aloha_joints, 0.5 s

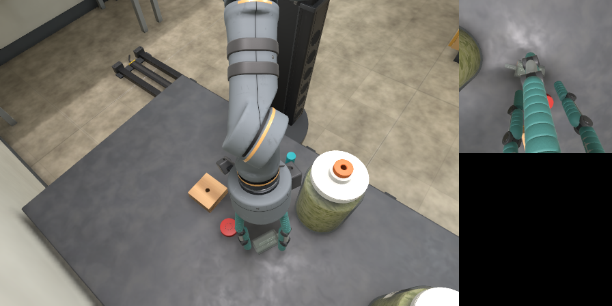R joints -19 -20 77 46 -9 55 -105, 621 421 77, 9 17 -98, 80 57 17, 64. Torso joints 805. Camera 772 501 675, -37 -37 -85, -64 77 -6
[-0.336, -0.354, 1.338, 0.808, -0.153, 0.959, -1.825, 0.50, 0.805]

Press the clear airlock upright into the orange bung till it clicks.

[-0.350, -0.336, 1.395, 0.768, -0.142, 0.939, -1.836, 0.50, 0.805]
